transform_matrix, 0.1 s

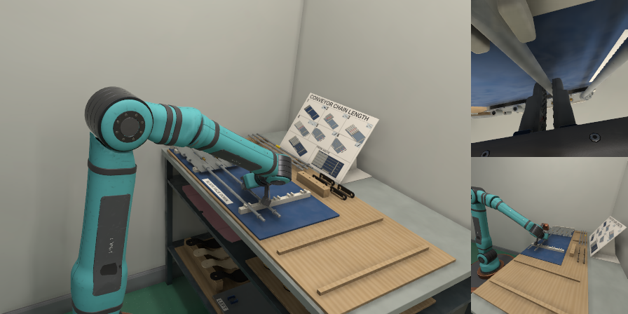R 505 436 49, -30 71 -64, -92 -39 0, 9. Camera 265 -775 705, 14 90 -40, 99 -13 7
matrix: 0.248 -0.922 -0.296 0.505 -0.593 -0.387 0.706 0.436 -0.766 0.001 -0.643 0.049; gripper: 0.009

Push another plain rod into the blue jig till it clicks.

matrix: 0.248 -0.922 -0.297 0.505 -0.593 -0.387 0.706 0.435 -0.766 0.001 -0.643 0.049; gripper: 0.020
